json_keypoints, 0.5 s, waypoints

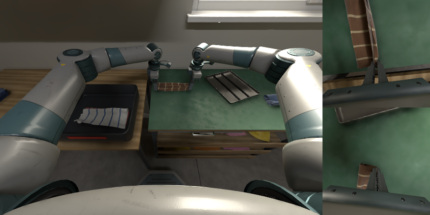R 718 -207 26, 5 0 -100, -100 0 -5, 4. L 718 40 25, 5 0 -100, -100 0 -5, 10. Base. Head 0 52. Camera 133 -1 553, 61 0 -79, 0 -100 0
{"right": {"points": [712.0, -207.1, 145.5, 729.6, -206.9, 26.2, 706.0, -206.9, 25.0]}, "left": {"points": [711.9, 39.7, 145.1, 702.9, 40.2, 24.5, 732.9, 40.1, 26.0]}, "base": [0.0, 0.0, 0.000], "head": [0.001, 0.908]}

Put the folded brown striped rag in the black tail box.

{"right": {"points": [685.9, -204.5, 249.0, 712.0, -204.5, 131.2, 687.0, -204.5, 128.3]}, "left": {"points": [687.3, 44.9, 248.4, 687.6, 44.3, 127.7, 713.3, 44.3, 130.5]}, "base": [-0.2, 0.0, 0.000], "head": [0.004, 0.907]}
